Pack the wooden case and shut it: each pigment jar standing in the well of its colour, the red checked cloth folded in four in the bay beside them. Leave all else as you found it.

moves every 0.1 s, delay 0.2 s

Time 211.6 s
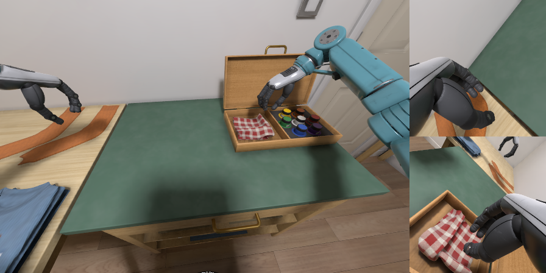C545 R562567360491600498401491489020t515529624i521564625m504565625e599539300 L408553330500600500486500401038t515480624i521426625m504427626e373535248 E493545

R499501500500504500500t500497500i500504500m500503500
R498502500500509499500t500491500i500509500m500509500
R499503500500514499500t500486500i500514500m500514500
R499504500500517500500t500483500i500517500m500516500
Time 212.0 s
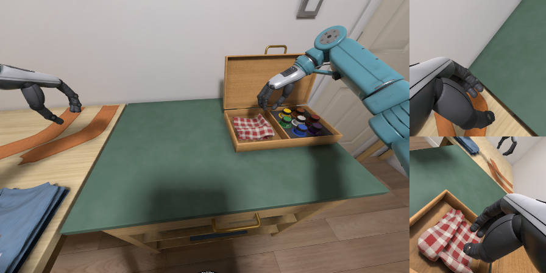C545 R562567360492600498401492493024t515528624i521566625m504566625e600539300 L408553330500600500486500401038t515480624i521426625m504427626e373535248 E493545

R498504500499518500500t500482500i500517500m500517500
R498505500499518499500i500512500m500512500
R498505501500518499500
R498504500500519499500
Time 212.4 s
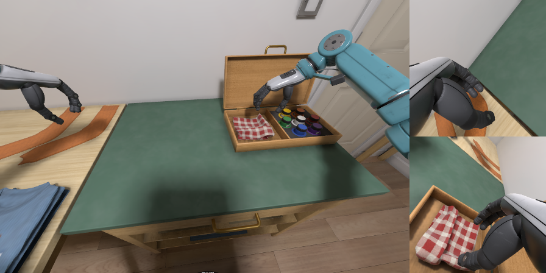C545 R561569360493600499402493518064t515508624i521586626m504586625e607542295 L408553330500600500486500401038t515480624i521426625m504427626e373535248 E493545

R498504500499519499500e514499488
R498504500499519500500e512497490
R498504501499518500500
R498504500500518499500
